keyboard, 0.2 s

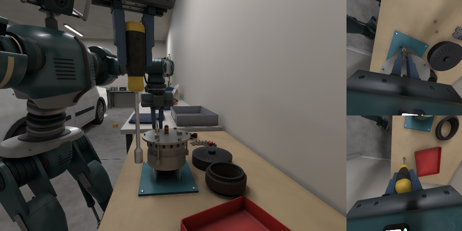R -60 -38 280, 0 100 1, 89 0 45, 29. L -58 158 612, 1 100 0, 97 -1 26, 14. Base. Camera 327, 0 19 98, 100 0 0

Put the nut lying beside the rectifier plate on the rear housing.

R> x29 L> z10
